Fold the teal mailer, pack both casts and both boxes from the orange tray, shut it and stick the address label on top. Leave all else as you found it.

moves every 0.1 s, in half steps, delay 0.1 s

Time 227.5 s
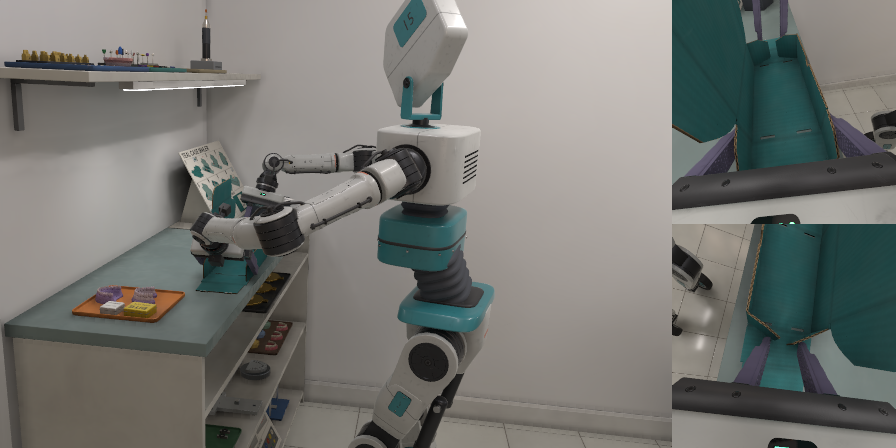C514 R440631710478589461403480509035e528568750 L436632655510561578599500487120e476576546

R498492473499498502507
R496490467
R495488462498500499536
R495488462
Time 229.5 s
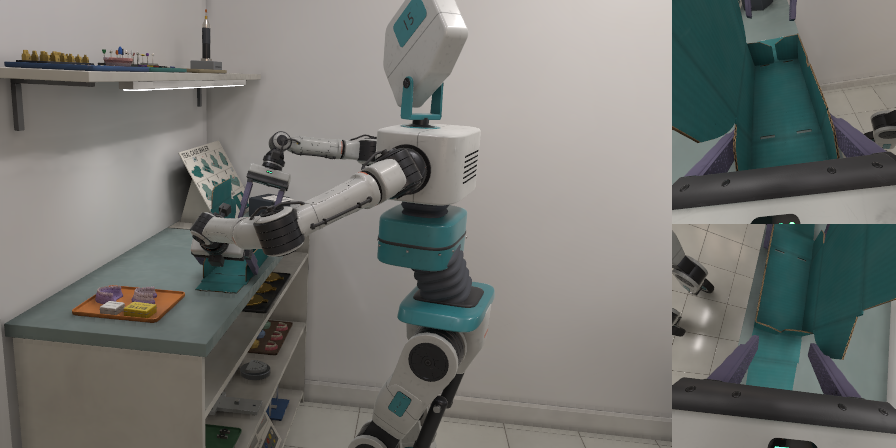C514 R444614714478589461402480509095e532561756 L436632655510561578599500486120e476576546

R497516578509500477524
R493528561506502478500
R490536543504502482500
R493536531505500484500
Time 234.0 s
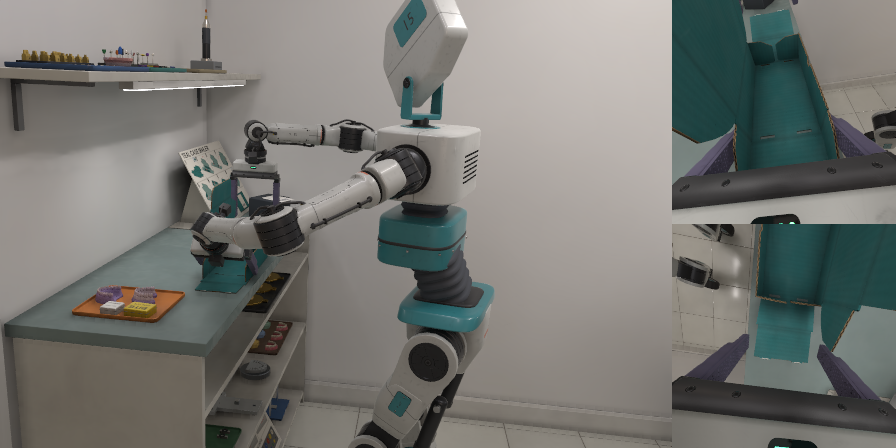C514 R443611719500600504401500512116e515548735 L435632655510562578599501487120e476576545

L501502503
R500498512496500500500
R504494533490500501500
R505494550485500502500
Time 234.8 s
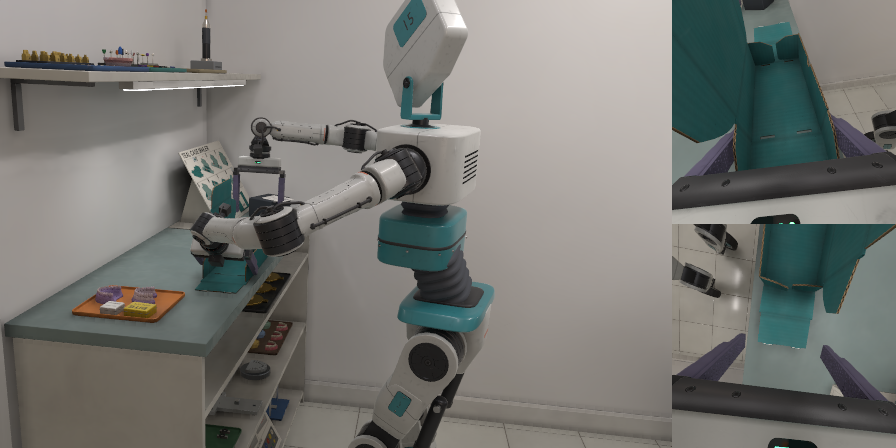C514 R444610729499600492401500511128e520549742 L435632655510562578599501487120e476576546

R508508533487564490460
R501502505495592481460
R498500499499600478460
R498500499499600478460
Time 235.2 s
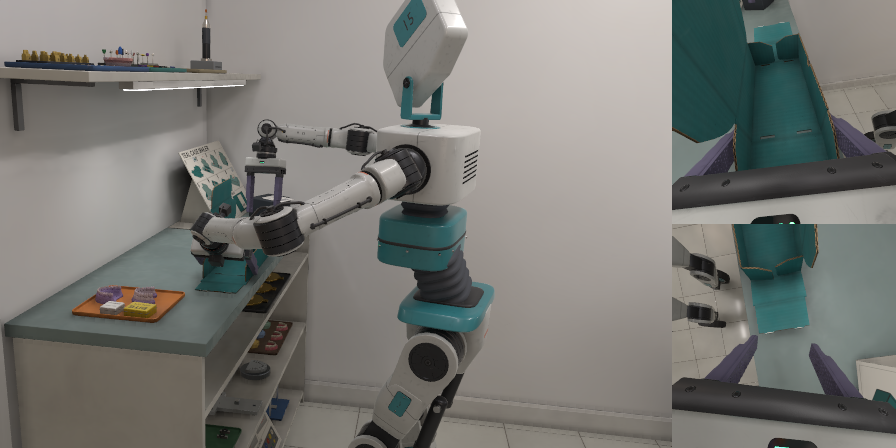C514 R446612740497598479414509550088e522551746 L436632655510562578599501487120e476576546

R500500500497602477460
R500500500497602477460
R500500500498600480460
R501518505491578488460
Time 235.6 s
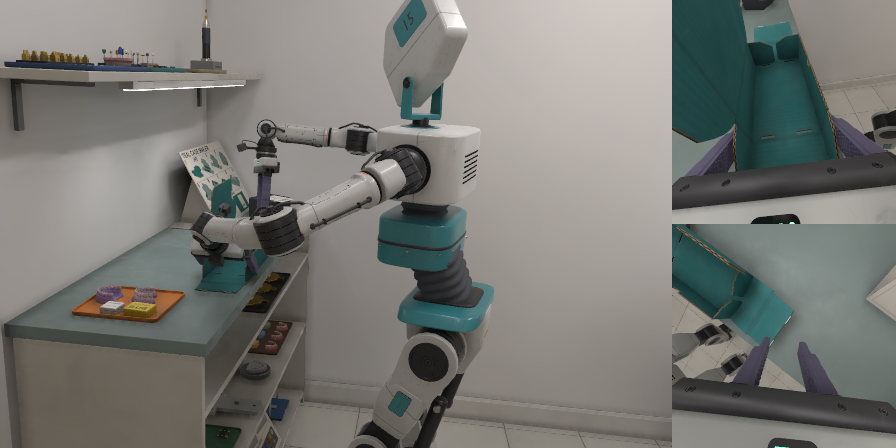C514 R446612740498598479475520595048e522551745 L436632655510562578599501487120e476576546

R507552519479538504460
R508558521478508513478
R506530513
hold
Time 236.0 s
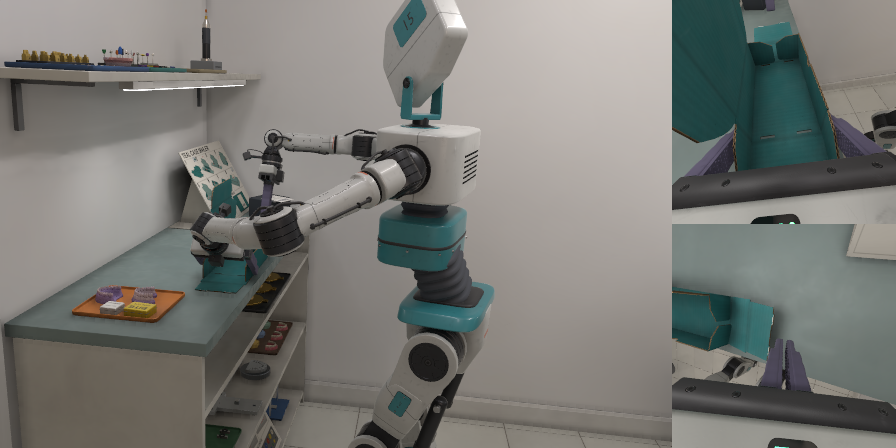C514 R447620743491595469510531594004e528557752 L436632655510562578599501487120e476576546

hold
R499500502500500500500
hold
hold
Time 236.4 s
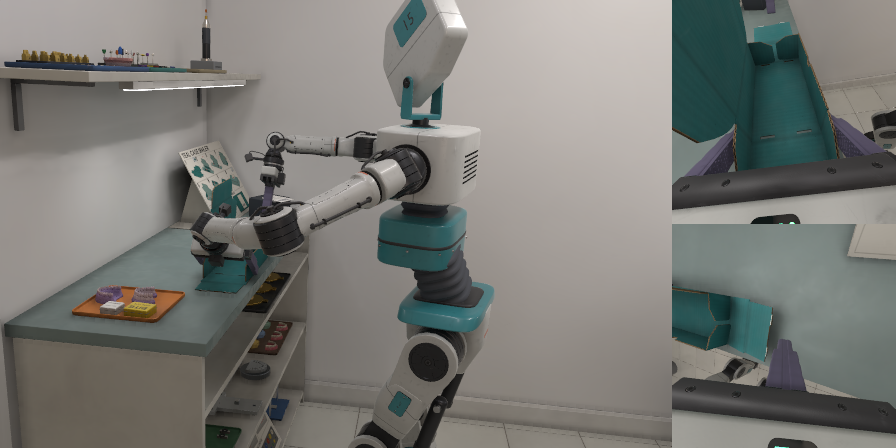C514 R447621743490594469509532594000e528557753 L436632655510562578599501487120e476576546

R497542486496500514500e536522529 L500502500501500498503
R495576474492498528500
R497548466495498527500
R494490459499500521540
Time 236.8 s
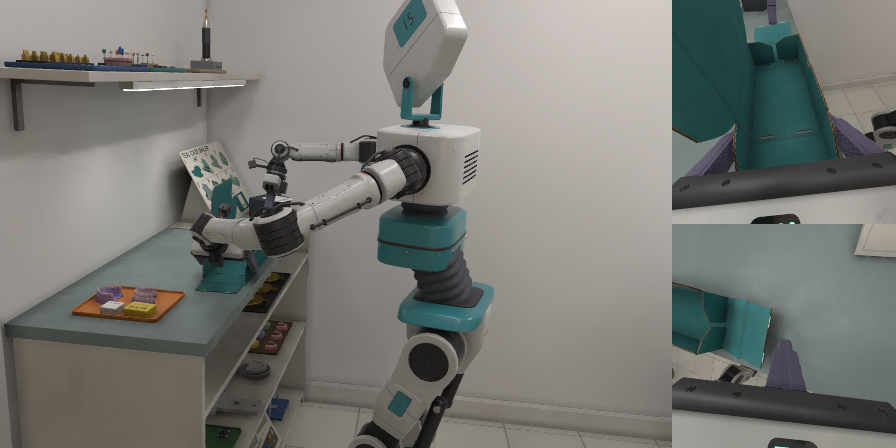C514 R447627741483593467506534594000e535562758 L436632655510561578599501486120e476576546

R493452449507502511540 L498500499500500500497
R494438445515504502540
R494444445518504497540 L499500502500500500496
R495462450518504497540 L501500503500500500508
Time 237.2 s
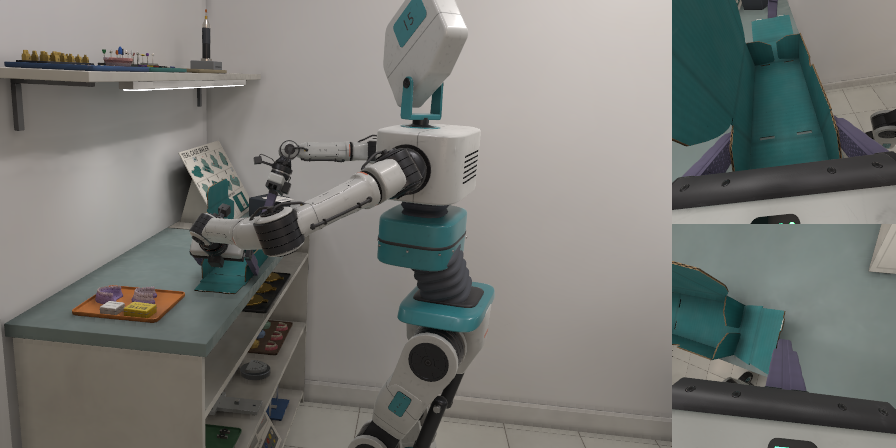C514 R446623733471591470503532595000e539559762 L436633655511562578599500486124e476576546

R494474459510502499539
R493482458498500499500
R491492445483496501500
R488502432470492503500
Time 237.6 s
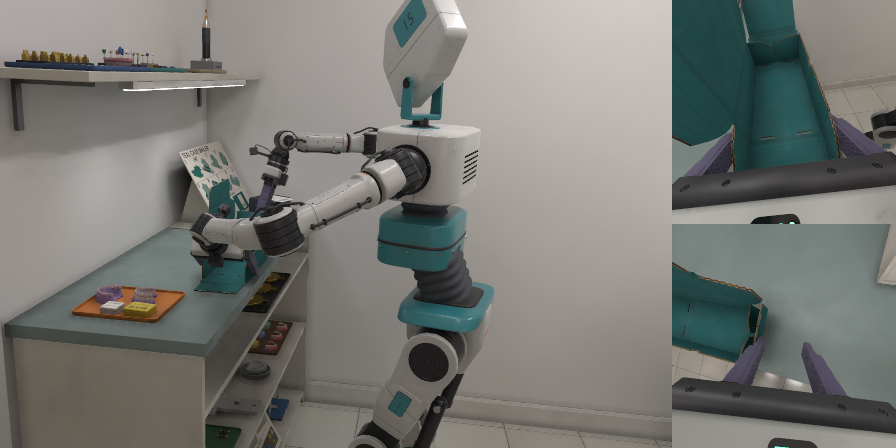C514 R444615722472594480505523597062e535554759 L436633655511561578599500486121e476576546

R489516430465490504500
R488522432467490504500
R491524434487496502500
R494520433504502500500
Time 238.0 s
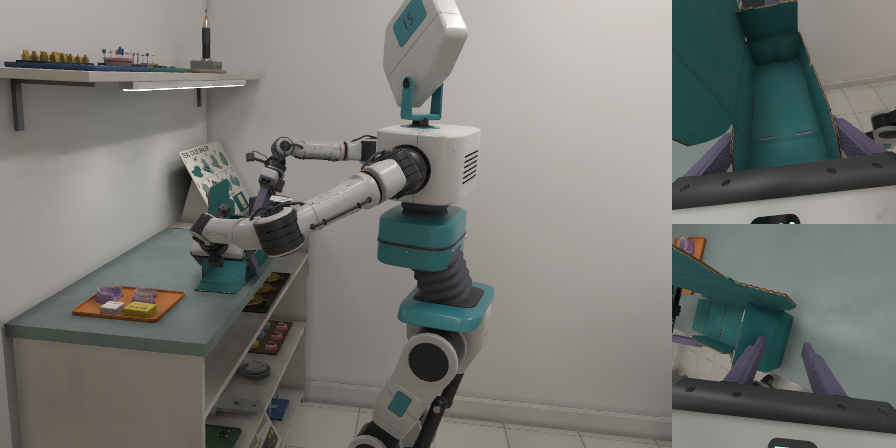C514 R442617707472585456498545589061e533562757 L436633655510562578599500487123e476576546

R497510456509502501500
R498506485
hold
hold
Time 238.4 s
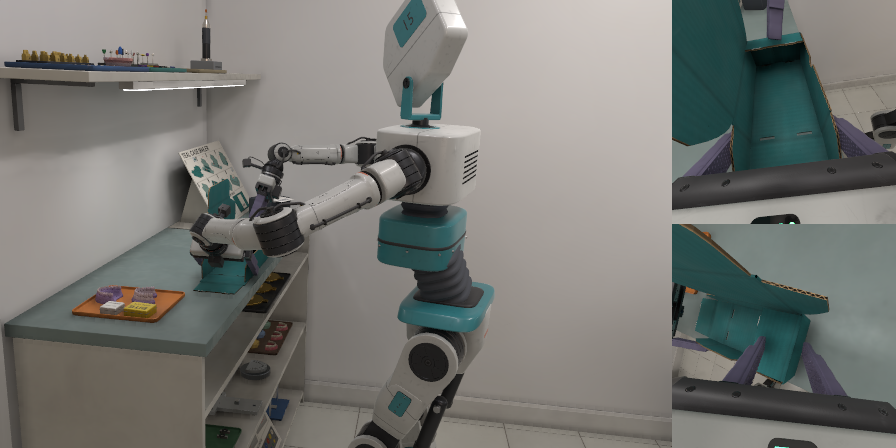C514 R441619698471587459499542591062e530562753 L436633655510561578599500487123e476576546

R500502500
R501508498505502499500 L500500500500500500500
R502524497521506496500 Le497494501
R504536498533508496500
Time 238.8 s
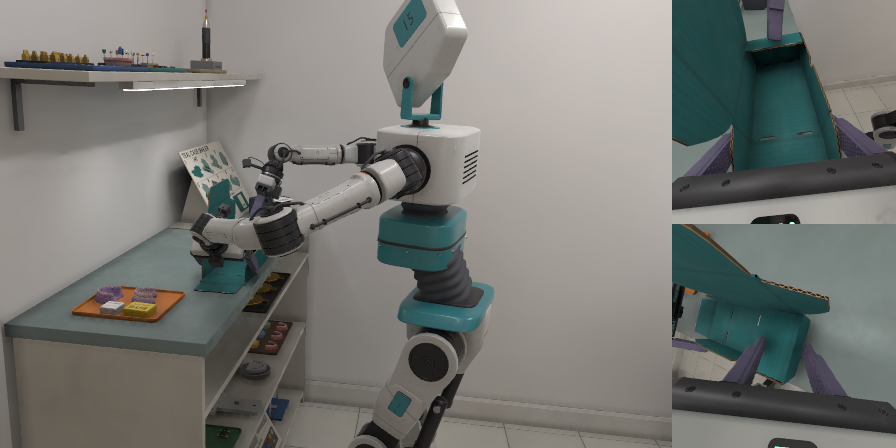C514 R441620698471587459499542591062e530562753 L436633655510561578599500487123e476576546

R506536506537510497500
R505534515535510496500 L500500500
R505528519534508495500
R504524521528508496500
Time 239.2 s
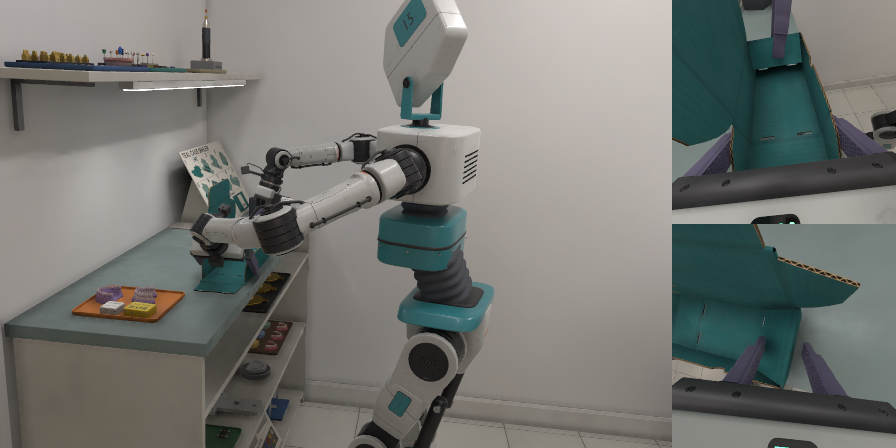C514 R442626698472594482506520598062e524558748 L436633655510561578599500487123e475575546

R503518518520506498500
R503514514513504498500
R502508508508502498500
hold
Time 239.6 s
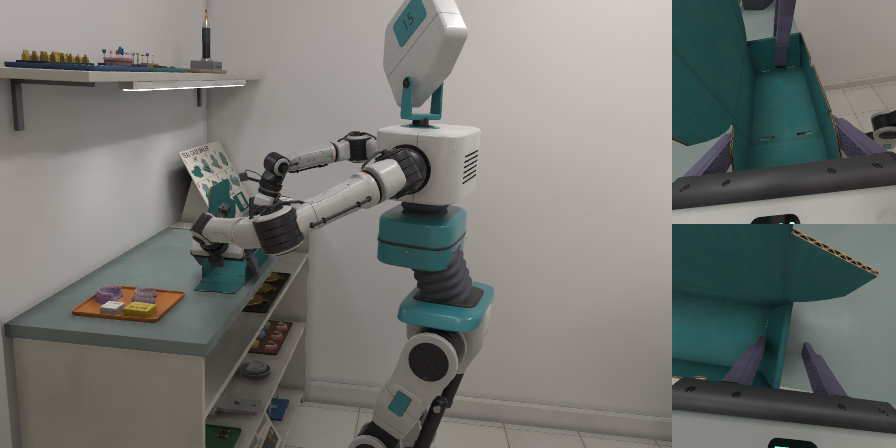C514 R443631702474596501512502599062e521556744 L436633655510561578599500487123e475575546

hold
R500502500500498500460
R500502500500498500460
R500500500500500500460
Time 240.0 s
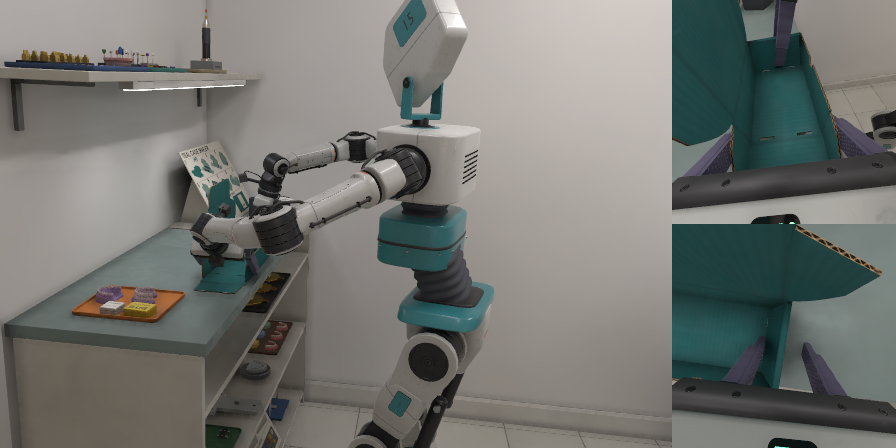C514 R443632703474597503511500599062e521556744 L436633656510561578599500487123e475575546

hold
R499500502500500500460
R500502507502500501469
hold
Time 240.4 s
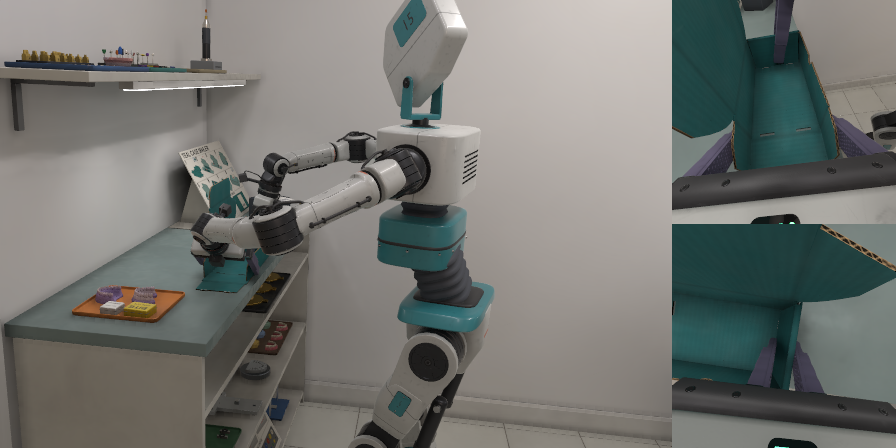C514 R442631702474597502511501599025e521556744 L436633656511561578599500487123e475575546

R501502498500500500500
hold
hold
L499500502500500500504
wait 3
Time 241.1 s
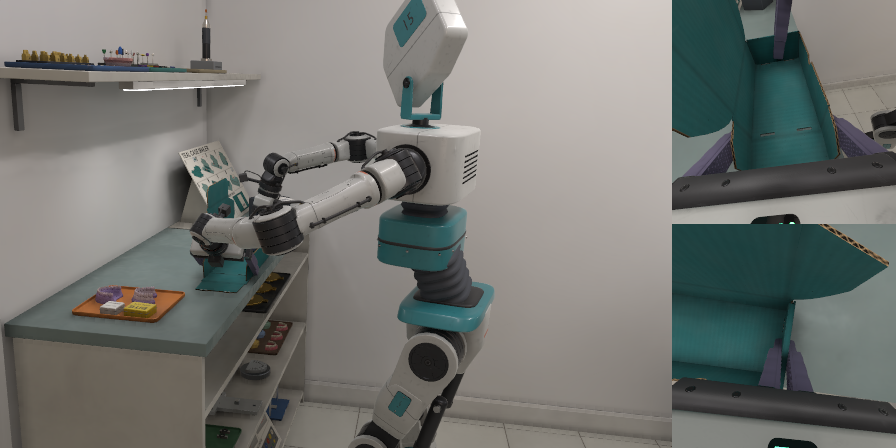C514 R442632703474597503512500599008e521556744 L436633655511561578599500486123e475576546

L500500500
hold
L500498493495498501500
R499502497 L497494477480498502500
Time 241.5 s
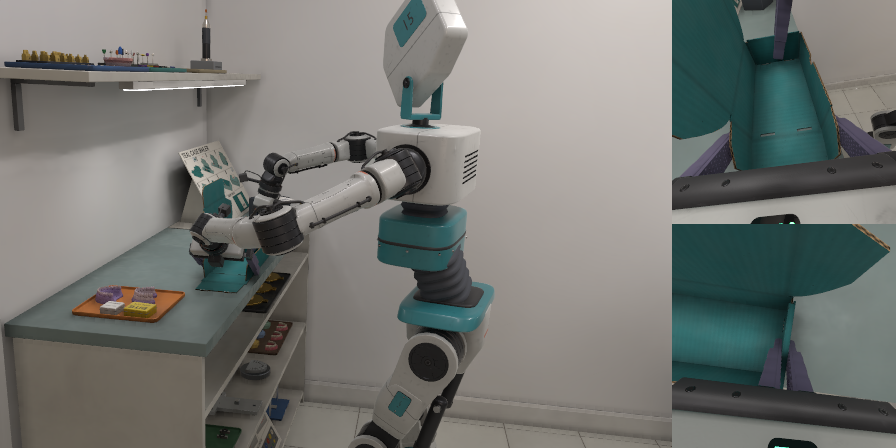C514 R442632703474597503512500599008e521556744 L436633655511561578599500486128e475575546

L492490460467498504500
L491492445463498503500
R501502505503500499500 L490498440462498505500
L489504444464500506500
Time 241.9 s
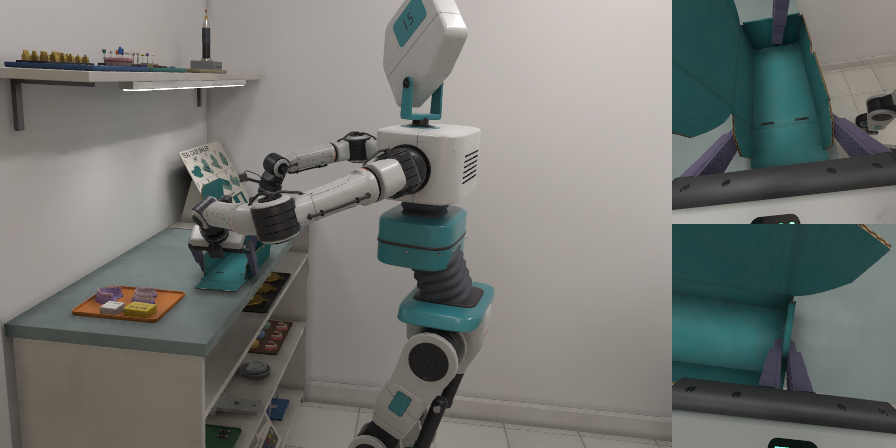C514 R442631702474597502512501599008e521556744 L435631648508576564599500488128e474569545

L491506457470500503500
R500502500 L495504478483500501500
hold
hold
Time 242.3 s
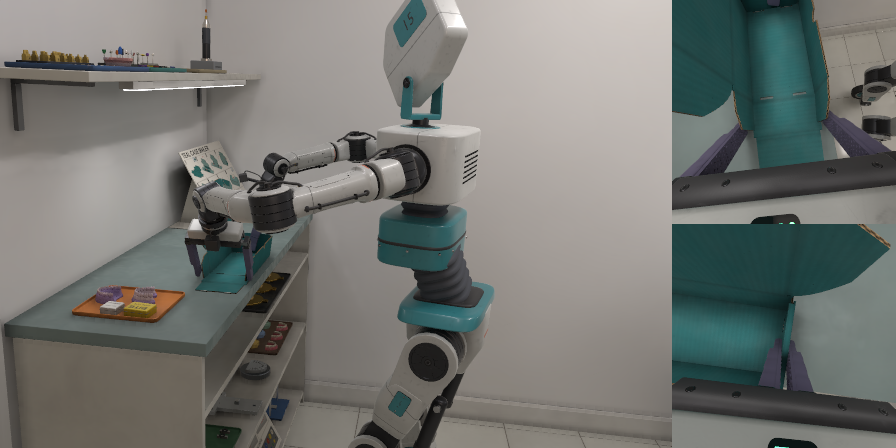C514 R443632703474597503512500599008e521556744 L433632639505588547599500489127e472565546

L500500500500500500460
L500500500500500500460
L500500500500500500460
L499500502500500500490
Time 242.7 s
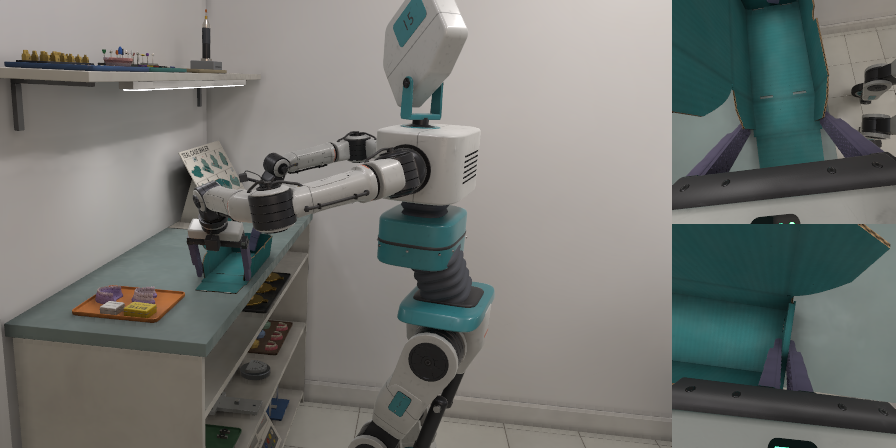C514 R443632703474597503512500599008e521556744 L433632639505588547599500489107e472565546

L500502500500500500490
L500502500500500500490
L500500500500500500490
L499500502500500500490
hold
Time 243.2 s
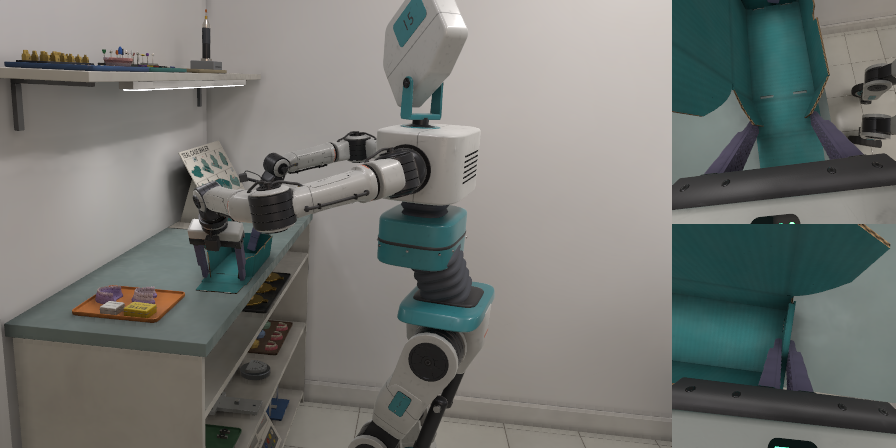C514 R443632703474597503512500599008e521556744 L433632639505588547599500489088e472565546

L500500500500500500496
hold
hold
hold
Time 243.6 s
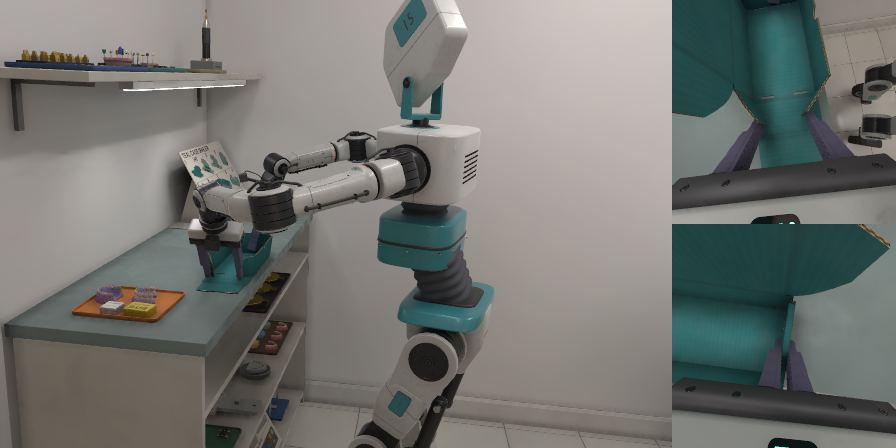C514 R443632703474597503511500599008e521556744 L433632639505588547599500489075e472565546

hold
L500500504499500502490
L501500514494500510490
L503498523491500518490
L502496524497500524490
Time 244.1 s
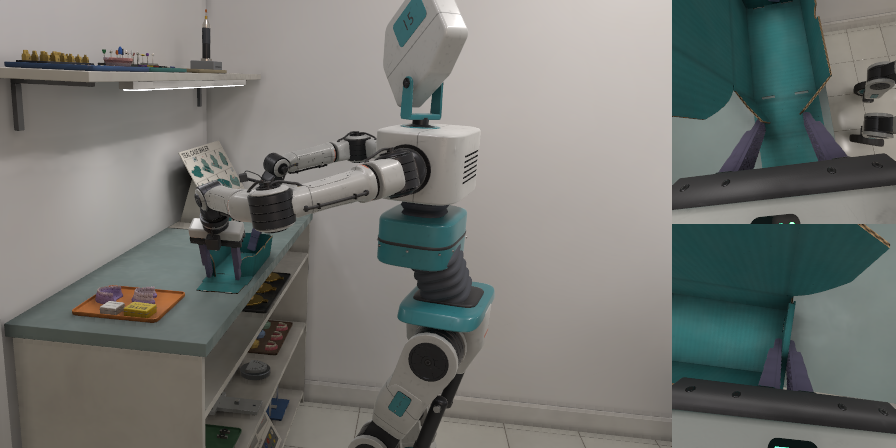C514 R443632703474597503511500599008e521556744 L433632640502589545599503489065e472564546

L501494522502500524465
L503494518502500520500
L505494519502500513500
L504494524
